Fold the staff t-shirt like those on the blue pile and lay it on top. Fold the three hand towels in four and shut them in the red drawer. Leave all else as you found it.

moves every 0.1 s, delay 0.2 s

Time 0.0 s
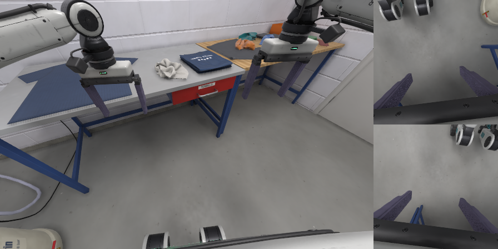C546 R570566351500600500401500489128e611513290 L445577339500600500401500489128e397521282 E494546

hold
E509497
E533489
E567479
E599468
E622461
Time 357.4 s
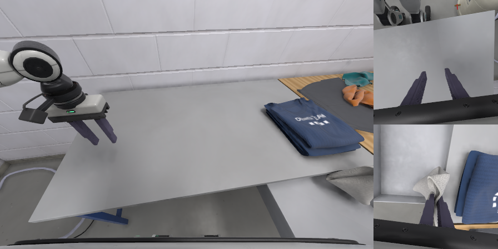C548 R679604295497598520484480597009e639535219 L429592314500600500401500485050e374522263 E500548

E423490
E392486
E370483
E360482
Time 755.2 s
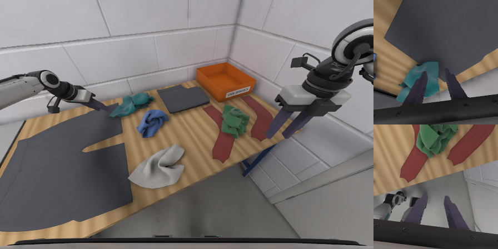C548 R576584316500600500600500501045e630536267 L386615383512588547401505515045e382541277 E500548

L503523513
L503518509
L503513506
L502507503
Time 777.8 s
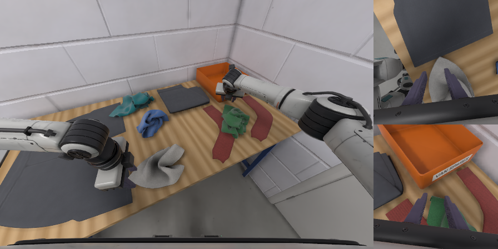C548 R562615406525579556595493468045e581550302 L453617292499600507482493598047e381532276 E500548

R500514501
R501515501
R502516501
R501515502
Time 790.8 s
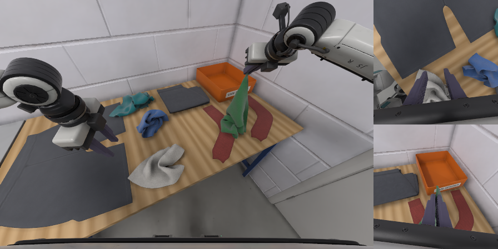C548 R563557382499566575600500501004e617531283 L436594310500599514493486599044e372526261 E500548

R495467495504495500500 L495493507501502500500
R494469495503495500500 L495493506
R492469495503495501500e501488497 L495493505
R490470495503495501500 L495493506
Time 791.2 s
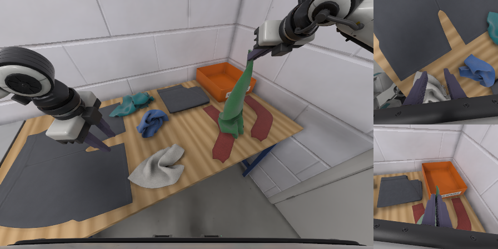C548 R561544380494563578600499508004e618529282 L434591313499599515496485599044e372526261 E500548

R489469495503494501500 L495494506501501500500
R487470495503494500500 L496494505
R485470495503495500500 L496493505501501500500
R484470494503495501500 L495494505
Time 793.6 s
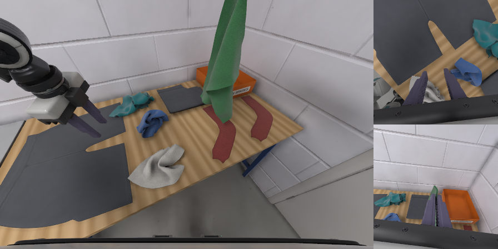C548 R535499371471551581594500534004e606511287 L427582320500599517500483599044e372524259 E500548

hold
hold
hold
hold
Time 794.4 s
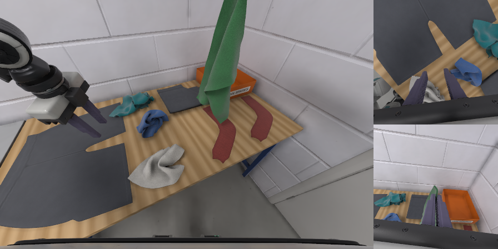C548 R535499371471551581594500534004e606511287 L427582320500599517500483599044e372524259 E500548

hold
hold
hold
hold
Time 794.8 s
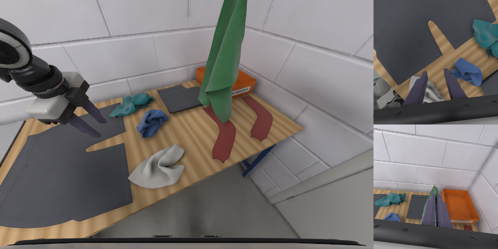C548 R535499371471551581594500534004e606511287 L427582320500599517500483599044e372524259 E500548

hold
hold
hold
hold
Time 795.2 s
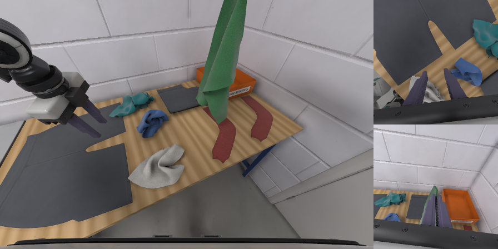C548 R535499371471551581594500534004e606511287 L427582320500599517500483599044e372524259 E500548

hold
hold
hold
hold
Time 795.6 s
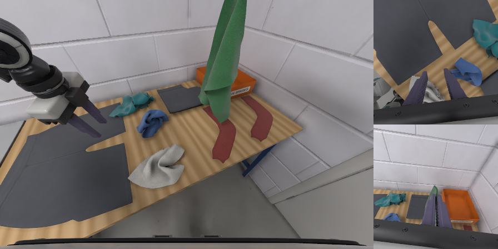C548 R535499371471551581594500534004e606511287 L427582320500599517500483599044e372524259 E500548

hold
hold
hold
hold
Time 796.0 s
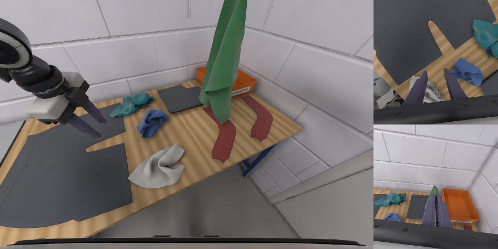C548 R535499371471551581594500534004e606511287 L427582320500599517500483599044e372524259 E500548

hold
hold
hold
hold
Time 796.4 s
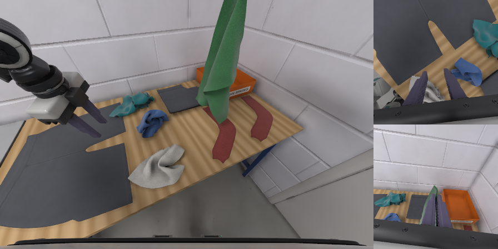C548 R535499371471551581594500534004e606511287 L427582320500599517500483599044e372524259 E500548

hold
hold
hold
hold
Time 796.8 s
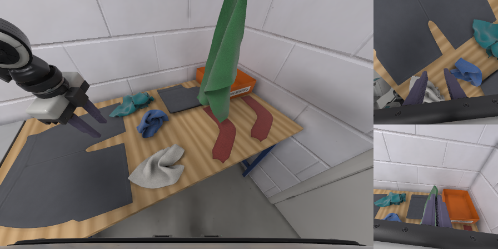C548 R535499371471551581594500534004e606511287 L427582320500599517500483599044e372524259 E500548

hold
hold
hold
hold
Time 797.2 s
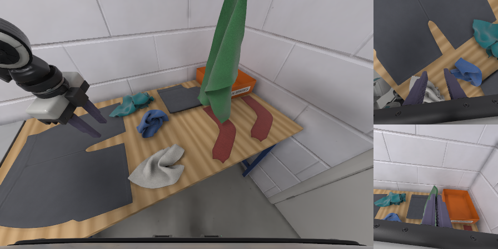C548 R535499371471551581594500534004e606511287 L427582320500599517500483599044e372524259 E500548

hold
hold
hold
hold
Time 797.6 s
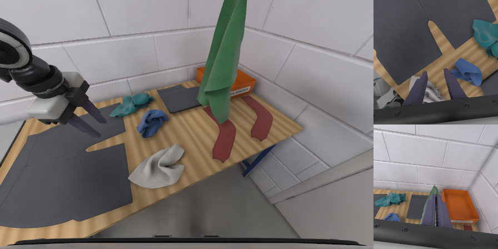C548 R535499371471551581594500534004e606511287 L427582320500599517500483599044e372524259 E500548

hold
hold
hold
hold
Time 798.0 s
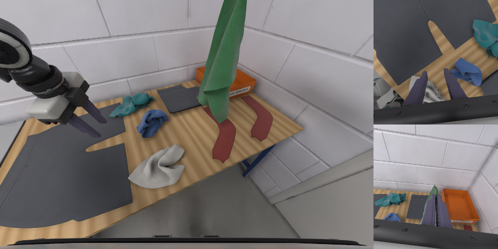C548 R535499371471551581594500534004e606511287 L427582320500599517500483599044e372524259 E500548

hold
hold
hold
hold
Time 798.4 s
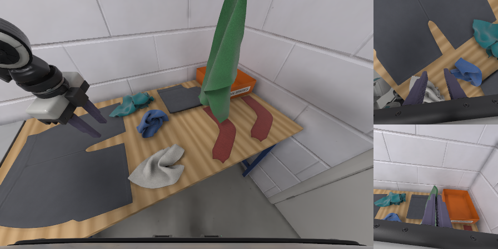C548 R535499371471551581594500534004e606511287 L427582320500599517500483599044e372524259 E500548

hold
hold
hold
hold
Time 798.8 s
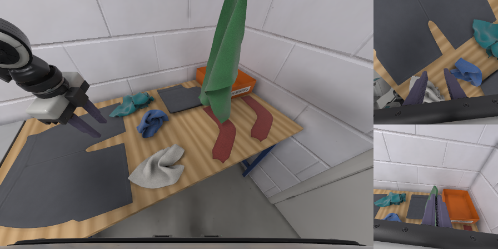C548 R535499371471551581594500534004e606511287 L427582320500599517500483599044e372524259 E500548

hold
hold
hold
hold
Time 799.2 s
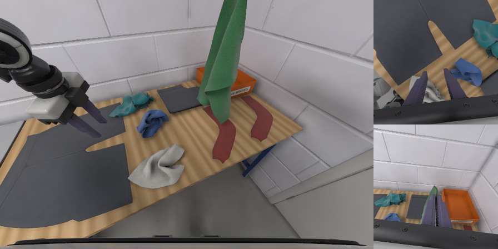C548 R535499371471551581594500534004e606511287 L427582320500599517500483599044e372524259 E500548

hold
hold
hold
hold
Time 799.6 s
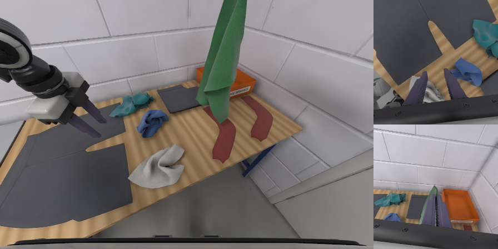C548 R535499371471551581594500534004e606511287 L427582320500599517500483599044e372524259 E500548

hold
hold
hold
hold
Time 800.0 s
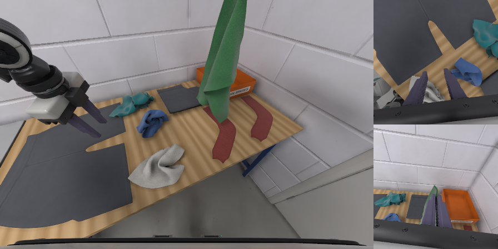C548 R535499371471551581594500534004e606511287 L427582320500599517500483599044e372524259 E500548

hold
hold
hold
hold
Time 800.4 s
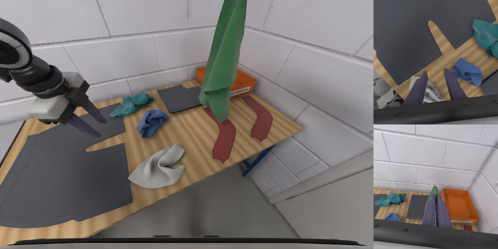C548 R535499371471551581594500534004e606511287 L427582320500599517500483599044e372524259 E500548

hold
hold
hold
hold
hold
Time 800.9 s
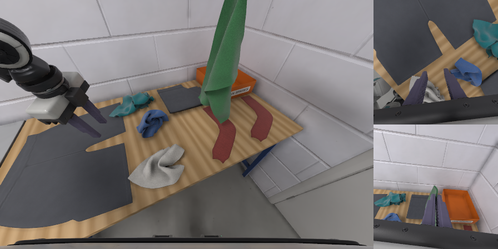C548 R535499371471551581594500534004e606511287 L427582320500599517500483599044e372524259 E500548

hold
hold
hold
hold
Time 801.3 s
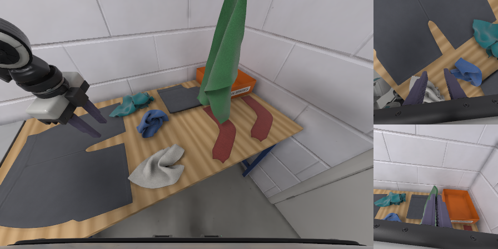C548 R535499371471551581594500534004e606511287 L427582320500599517500483599044e372524259 E500548

hold
hold
hold
hold
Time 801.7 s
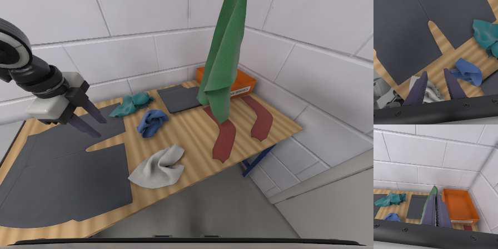C548 R535499371471551581594500534004e606511287 L427582320500599517500483599044e372524259 E500548

hold
hold
hold
hold
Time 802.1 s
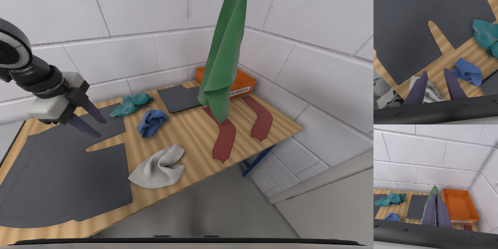C548 R535499371471551581594500534004e606511287 L427582320500599517500483599044e372524259 E500548

hold
hold
hold
L505500504500500498500
L510500507500499495500e502497503
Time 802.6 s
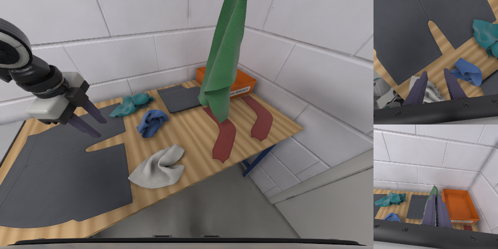C548 R535499371471551581594500534004e606511287 L427582320500599517500483599044e372524259 E500548

L515501511499499492500e503497505
Re501497498 L519501514499500490500
L523502517499500488500
L526501519499500486500
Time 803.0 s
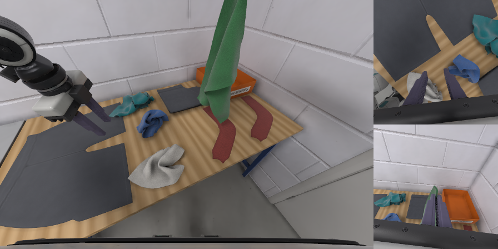C548 R535499371471551581594500534004e606511287 L431582323507598517498483599044e372523261 E500548

L527501520499500485500
L527501520499499485500
L527501520499499485500
L527500520500499485500
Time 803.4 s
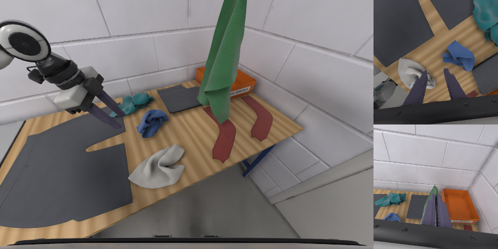C548 R535499371471551581594500534004e606510287 L442582331526595515495486599044e375525265 E500548

L527500520500499486500
L527499520499499486500
L526499520499499485500e508508512
L526500520499500485500e508509511
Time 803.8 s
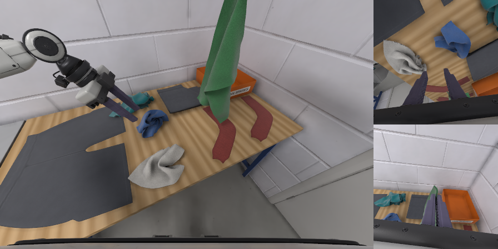C548 R535499371471551581594500534004e606510287 L454583340546588514491489599044e378529271 E500548

L526500520499500485500
L526499520499499485500
L526499520499499486500
L525499520500499486500
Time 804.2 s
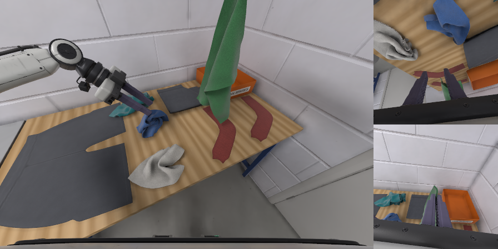C548 R535499371471551581594500534004e606510287 L466583349565575512489494599044e382533277 E500548

L522499518500499487500
L518499515499499489500
L514499511499499492500
L510499508500499494500
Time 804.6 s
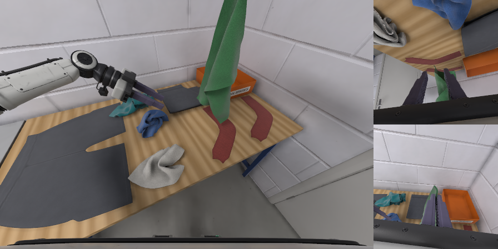C548 R535499371471551581594500534004e606510287 L477582359580559512487499599044e390542285 E500548

L505499504
hold
hold
hold
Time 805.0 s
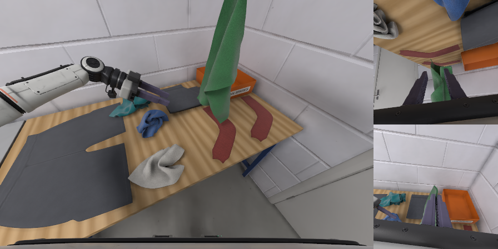C548 R535499371471551581594500534004e606510287 L481582362584553512486500599044e391544286 E500548

R499500499500498500500 L500500499
R499500498500497500500 L500500498500501499500
R499499497500496500500 L500500497
R498499497500494500500 L500501496500501499500
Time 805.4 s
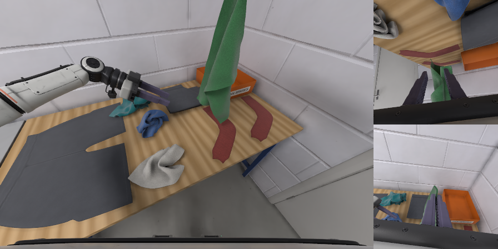C548 R534499371469551581593500536004e607510286 L481582361584553512486500599044e391545286 E500548

R497500496500493500500 L500500496500502499500
R497500495500492500500 L500500496500502499500e499499499
R497500495500492500500 L500501495500502499500e498499498
R498500495500492501500 L500500494500502498500e498502498
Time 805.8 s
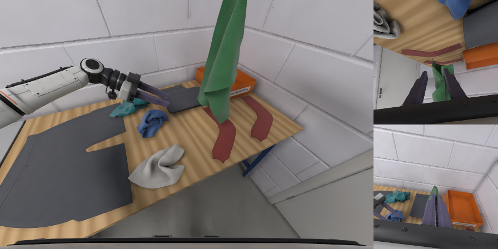C548 R533499370463551578590499544004e608512286 L481582360585552510488500599044e391545285 E500548

R497500495500492501500 L499501495500502498500e498502498
R497500496500492500500 L500501495500502498500
R497499495500492500500 L500500495500502499500
R498499495500492500500 L500500495500502499500
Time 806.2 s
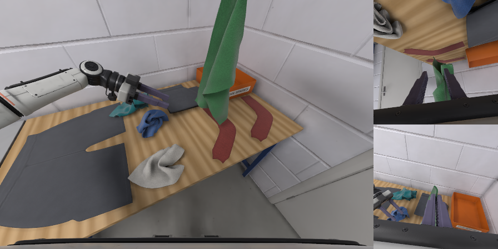C548 R532499367453550573584500554004e610514285 L481582357587549508491500600044e390545285 E500548

R498499495500492500500 L500501495500502498500
R498500495500492500500 L500501495500502498500
R497500495500492500500 L500500495500502499500
R498499495500492500500 L500500494500502499500
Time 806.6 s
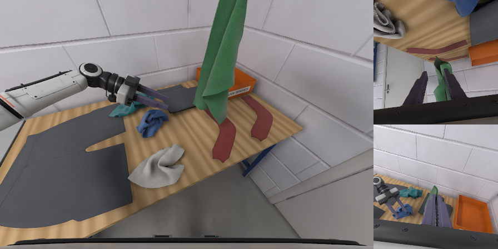C548 R531499365444551566576500565004e611516285 L481582355588547505494500600044e389547284 E500548

R498500495500492500500 L500500495500502498500
R497500495500492500500 L500500495
R497499495500492500500 L500501495500502499500
R497499494500492500500 L500501495500502498500
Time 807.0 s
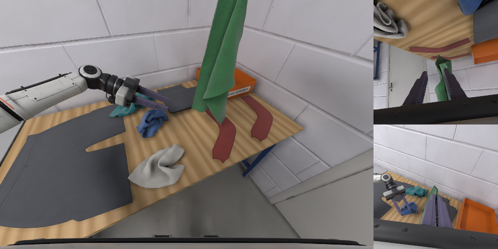C548 R530499363437551559569500572004e611517286 L481582353589545503497500600044e389548283 E500548

R498500494500492500500 L500501495500502498500
R498500494500492500500 L500500495500502499500
R498500495500492500500 L500500495500502499500
R498500495500492500500 L500501495500502498500
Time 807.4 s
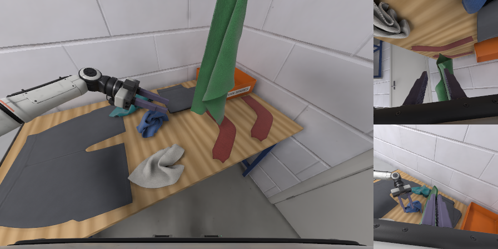C548 R529498361431551552560500580004e610518286 L481583351590543500500500600044e389549282 E500548

R498500495500493500500 L500501495
R498500495500494500500 L500500496500501499500
R499500497500495500500 L500499497500501499500
R499500498500497500500 L500500498500501499500
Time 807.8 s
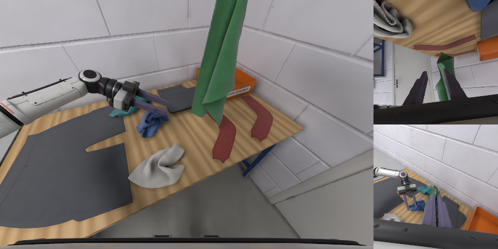C548 R528498358426551544550500586003e609519288 L481583348591542498502500600044e388550282 E500548

hold
hold
hold
hold
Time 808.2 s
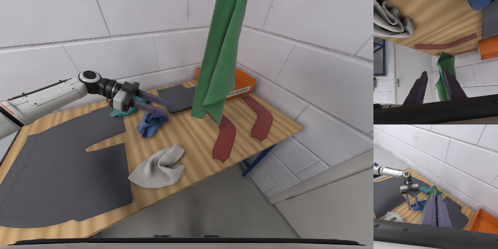C548 R528498358424551541547500588003e609519288 L481583348591541497503500600044e388550282 E500548

hold
hold
R500500501
hold
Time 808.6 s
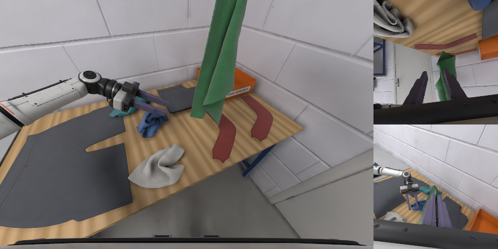C548 R528498358424551541547500588003e609519288 L481583348591541497503500600044e388550282 E500548

hold
hold
hold
hold
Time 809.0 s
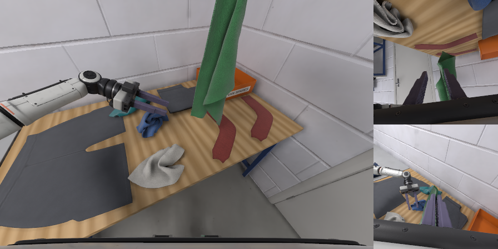C548 R528498358424551541547500588003e609519288 L481583348591541497503500600044e388550282 E500548

hold
hold
hold
hold
hold
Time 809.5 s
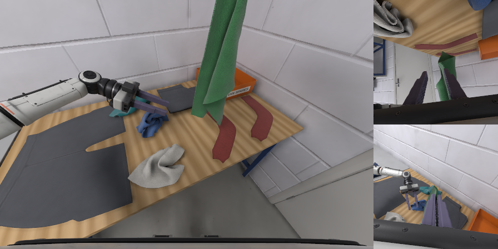C548 R528498358424551541547500588003e609519288 L481583348591541497503500600044e388550282 E500548

hold
hold
hold
hold
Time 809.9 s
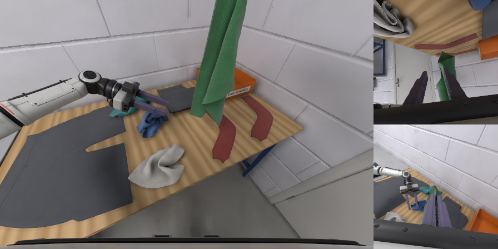C548 R528498358424551541547500588003e609519288 L481583348591541497503500600044e388550282 E500548

hold
hold
L503500502500501499500
L507501505500501498500
